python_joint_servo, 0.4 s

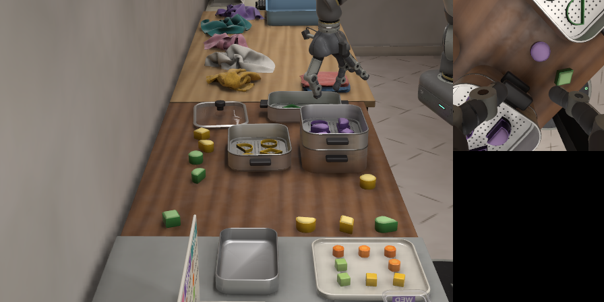R joints -45 32 -83 132 21 54 78, 378 -205 152, -4 -12 -99, -90 -43 9, 49, tips 0 -37 176, 30 125 157, 0 35 178, -30 121 160. Torso joints 716. Base. Camera 972 1703 788, -14 -91 -39, -99 16 -2
arm.servo_j([-0.777, 0.561, -1.452, 2.312, 0.363, 0.949, 1.358])
arm.gripper.move(0.049)
arm.move_thumb(0.000, -0.037, 0.176)
arm.move_index(0.030, 0.125, 0.157)
arm.move_middle(0.000, 0.035, 0.178)
arm.move_ring(-0.030, 0.121, 0.160)
torso.move(0.716)
base.move(0.000, 0.000, 0.000)

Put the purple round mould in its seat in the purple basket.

arm.servo_j([-0.460, 0.711, -1.243, 2.330, 0.711, 0.835, 1.100])
arm.move_thumb(0.000, -0.038, 0.176)
arm.move_middle(0.000, 0.035, 0.179)
arm.move_ring(-0.030, 0.126, 0.155)
torso.move(0.715)
